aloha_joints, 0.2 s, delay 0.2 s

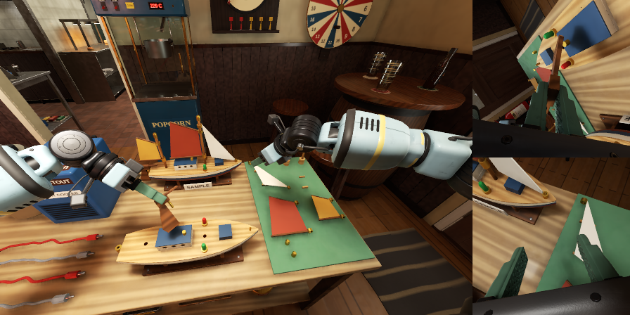R joints 115 43 -97 98 -111 50 28, 634 -162 205, 54 30 -78, 56 -82 7, 63. L joints 102 50 -78 96 128 -72 -13, 481 145 231, -23 -73 -65, 69 35 -64, 11. Torso joints 426. Base. Head -8 39. Camera 188 -12 586, 77 -10 -63, -13 -99 0
[1.783, 0.879, -1.369, 1.669, 2.236, -1.255, -0.231, 0.10, 2.015, 0.752, -1.687, 1.712, -1.938, 0.879, 0.486, 0.57, 0.426, 0.000, 0.000, 0.000, -0.134, 0.686]

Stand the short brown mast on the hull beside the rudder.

[1.837, 1.099, -1.370, 1.841, 2.000, -1.407, -0.603, 0.07, 1.915, 0.820, -1.686, 1.566, -2.188, 0.691, 0.690, 0.48, 0.425, 0.000, 0.000, 0.000, -0.133, 0.684]
